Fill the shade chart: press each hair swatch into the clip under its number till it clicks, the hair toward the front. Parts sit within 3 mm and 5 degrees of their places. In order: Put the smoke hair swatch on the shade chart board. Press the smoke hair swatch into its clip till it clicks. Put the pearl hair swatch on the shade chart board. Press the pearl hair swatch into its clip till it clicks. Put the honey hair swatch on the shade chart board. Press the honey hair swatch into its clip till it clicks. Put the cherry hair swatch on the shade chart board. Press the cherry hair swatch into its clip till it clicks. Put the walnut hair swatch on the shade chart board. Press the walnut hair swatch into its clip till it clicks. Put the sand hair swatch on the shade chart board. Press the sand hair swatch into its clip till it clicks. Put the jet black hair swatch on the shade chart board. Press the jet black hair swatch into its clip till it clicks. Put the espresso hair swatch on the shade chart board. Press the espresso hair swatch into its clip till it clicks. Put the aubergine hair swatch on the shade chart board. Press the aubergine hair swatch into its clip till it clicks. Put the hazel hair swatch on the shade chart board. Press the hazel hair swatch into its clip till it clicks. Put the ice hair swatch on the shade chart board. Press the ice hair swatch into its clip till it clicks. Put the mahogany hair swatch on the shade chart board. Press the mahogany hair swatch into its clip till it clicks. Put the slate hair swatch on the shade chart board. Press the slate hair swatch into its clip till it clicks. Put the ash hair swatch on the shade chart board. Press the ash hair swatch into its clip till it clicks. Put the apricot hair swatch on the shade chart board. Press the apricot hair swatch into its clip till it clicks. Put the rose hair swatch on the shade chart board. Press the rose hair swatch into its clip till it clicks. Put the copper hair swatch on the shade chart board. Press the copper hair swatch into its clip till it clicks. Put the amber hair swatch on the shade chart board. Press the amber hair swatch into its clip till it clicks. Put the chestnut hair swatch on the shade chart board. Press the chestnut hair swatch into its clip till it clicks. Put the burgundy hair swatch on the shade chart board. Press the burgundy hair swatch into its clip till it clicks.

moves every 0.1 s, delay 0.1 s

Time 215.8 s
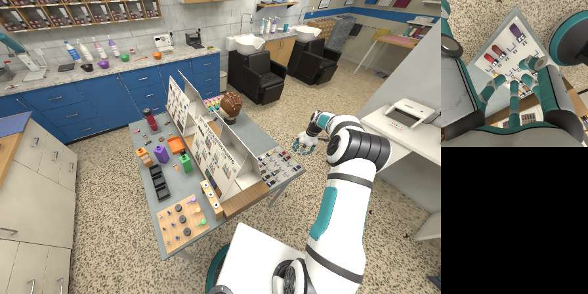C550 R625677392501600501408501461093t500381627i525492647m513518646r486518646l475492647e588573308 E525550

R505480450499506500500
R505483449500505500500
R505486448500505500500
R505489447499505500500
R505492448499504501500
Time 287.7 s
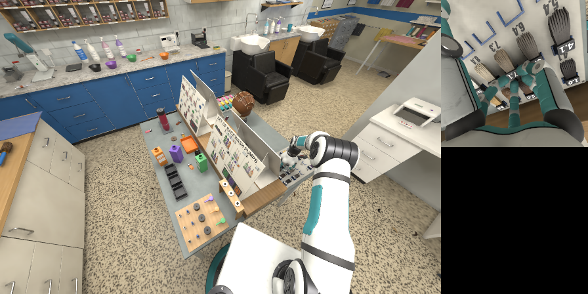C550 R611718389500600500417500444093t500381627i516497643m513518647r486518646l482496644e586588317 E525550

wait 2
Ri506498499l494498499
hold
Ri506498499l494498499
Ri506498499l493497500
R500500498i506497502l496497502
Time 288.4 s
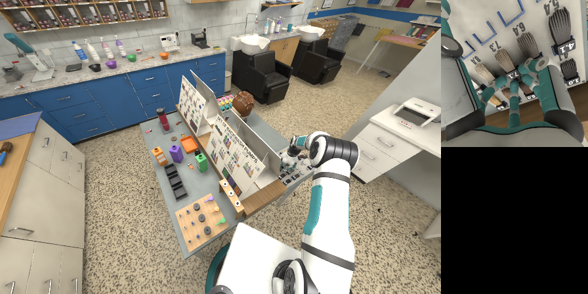C550 R611718389500600500417500444093t500381627i522495642m513518647r486518646l476494643e586588317 E525550

Ri503497503l499498503
Ri500498503l503499502
R501500499i498498502l505499501
Ri497498502l505499501
Ri499498502l499499502
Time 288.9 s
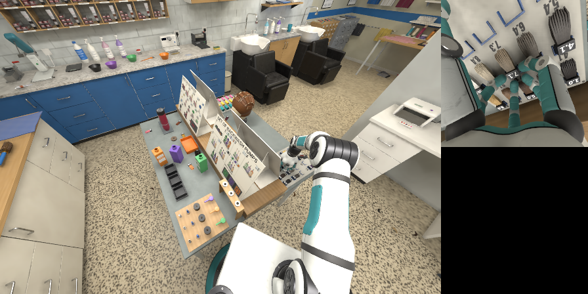C550 R612718389500600500417500444093t500381627i523493644m513518647r486518646l478492645e586588317 E525550

Ri502499503l496500501
Ri507500503
R500498499i510501503l494501500
R500492498500501500500i512502501l492501500
R500485498i511504500l490501501
R503485503500502500500i509504498l496500501
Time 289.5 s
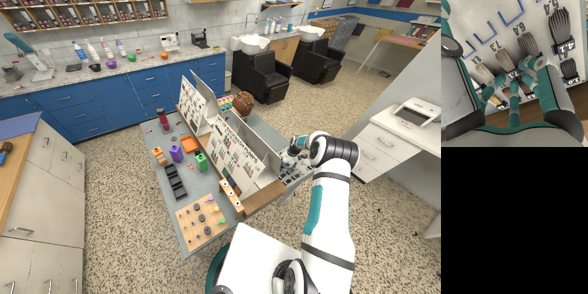C550 R611717389500600500417500444093t500381627i526492647m513518647r486518646l474493645e586587316 E525550

R506489509500504500500i500500499l502499501
R508496513500504500500i494498500l505499500
R508501513500503500500i493497501l505499500
R505506507i494498501
R501508500
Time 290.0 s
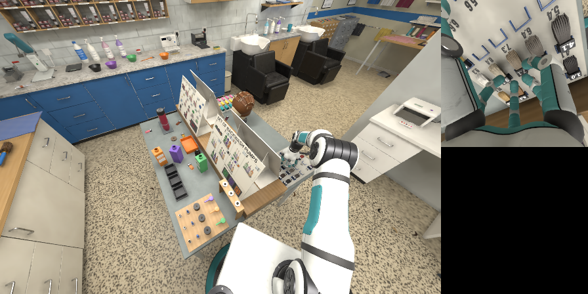C550 R614713394500600500414500449093t500381627i529493646m513518647r486518646l473492646e586590317 E525550

R498508496
R497507496
R498509497m501502502
R498510498m502505504
Rm501506504
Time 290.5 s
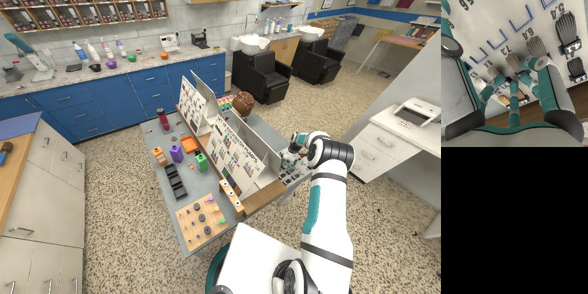C550 R614716395500600499414500449090t500381627i525492647m512514644r486518646l474492646e587592318 E525550

Rm501508505
Rm500511505
Rm500512505
R500507499m499514505
R500500500m498514505
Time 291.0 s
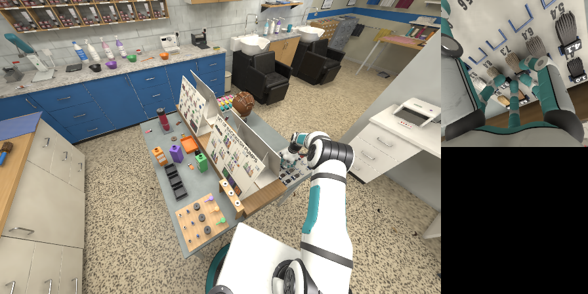C550 R614716395500600499414499449090t500381627i525492647m511514643r486518646l474492646e587592319 E525550

R501491500501501500500m498514504
R501474498501505500500m500512504
R502458495501510500500m504503503
R502449490501516500500m504494501
R504450486500522500500m503491499
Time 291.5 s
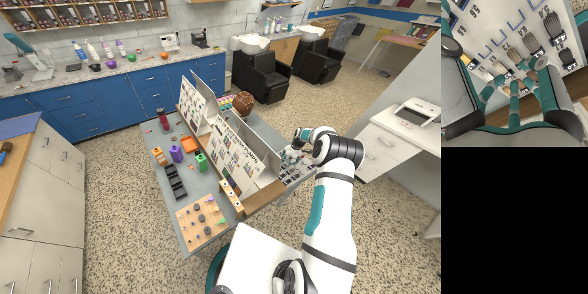C550 R614704393500600500409500458098t500381627i525492647m512528649r486518646l474492646e586584315 E525550

R506452481500526500500
R507456475499527500500m500496498
R508461470499528500500m499498499
R510466466499529500500
R511470462500529500500m500499500
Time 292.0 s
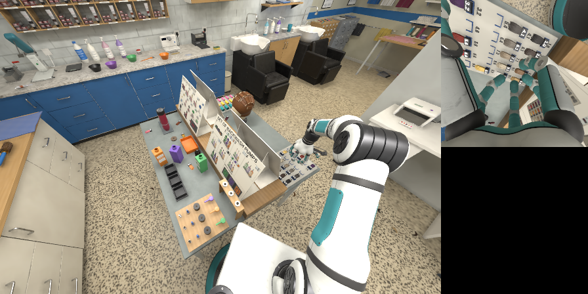C550 R618680381500600500400500507093t500381627i525492647m513519647r486518646l474492646e585564303 E525550

R511474459500528501500
R512478456499527501500
R513482454499527500500
R513486453499524500500
R513489454499520500500
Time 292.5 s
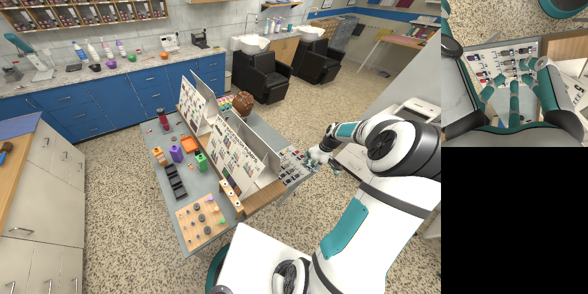C550 R624668359500600501417500556093t500381627i525492647m513518647r486518646l474492646e584548287 E525550

R511493461500513500500
R508495470500507500500
R504497484
R502499495
hold
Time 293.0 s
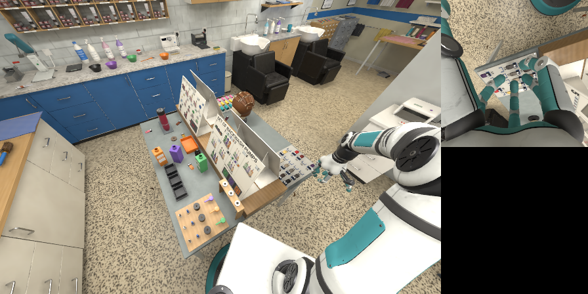C550 R629665344500600501428500570093t500381627i525492647m513518647r486518646l474492646e583542276 E525550

hold
B499500500
B493503500
B483509500
R498498497500500500500 B470516500
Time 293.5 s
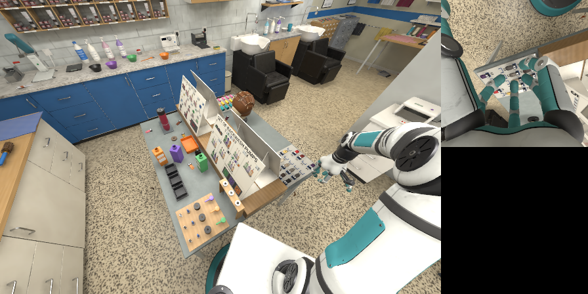C550 R628666343500600500428500570093t500381627i525492647m513518647r486518646l474492646e583542276 E525550

B460521499
B452525499
R499499500 B448527500
B447528500
B449526499
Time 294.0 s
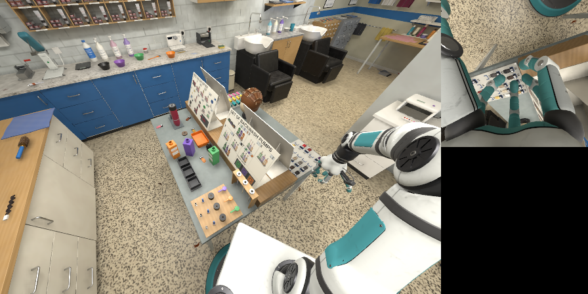C550 R629665343500600500428500570093t500381627i525492647m513518647r486518646l474492646e585542277 E525550

B455523499
B464519500
B474514500
B486507500
B494504500
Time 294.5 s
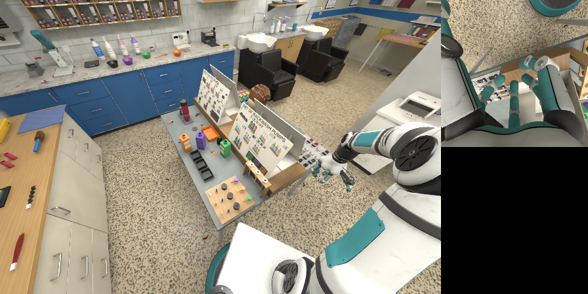C550 R629665344500600500428500570093t500381627i525492647m513518647r486518646l474492646e585542277 E525550

B494508500
B487517500
B478526500
B472533500
B469537500
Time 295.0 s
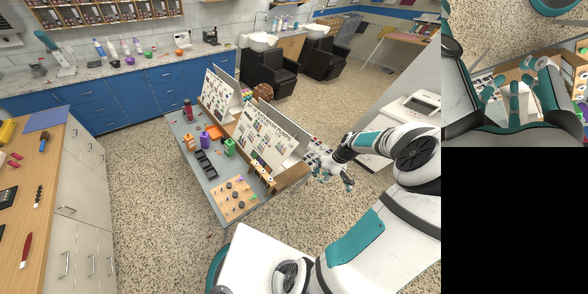C550 R628666343500600500428500570093t500381627i525492647m513518647r486518646l474492646e584542276 E525550

B467539501
B466540501
B468538500
B472534500
B476528500
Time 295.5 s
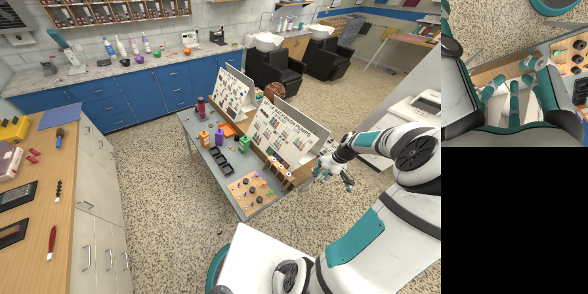C550 R629665344500600500428500570093t500381627i525492647m513518647r486518646l474492646e586542277 E525550

B482521500
B489513500
B496507500
B498509500
B497519500
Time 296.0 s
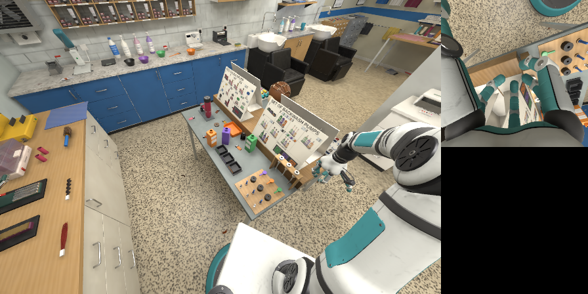C550 R629665344500600500428500570093t500381627i525492647m513518647r486518646l474492646e584542276 E525550

B495531500
B493541500
B491548500
B491552500
B491553500
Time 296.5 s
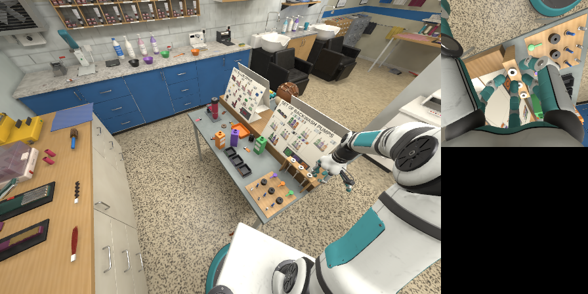C550 R629666344500600500428500570093t500381627i525492647m513518647r486518646l474492646e586542275 E525550

B491551500
B492546500
B493537500
B495527500
B497515501
